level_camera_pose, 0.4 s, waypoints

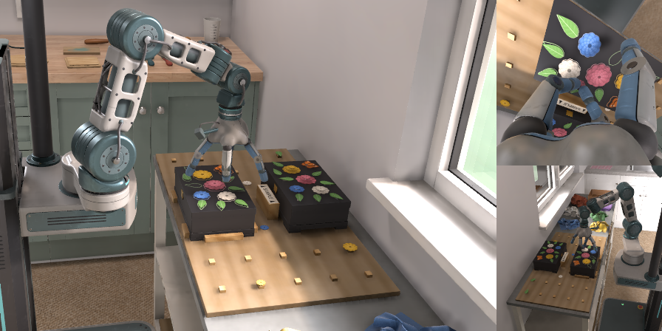R -7 684 1437, 1 100 0, 4 0 100, 2, tips 0 -10 158, 98 0 156, 0 12 158, -98 0 155. Base. Camera 837, 3 42 91, 100 -7 0
R498671609501600500504500600002t500500500i500500500m500500500r500500500 B500500500

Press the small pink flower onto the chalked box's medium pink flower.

R491673617500600500504500600000t500507496m500488493
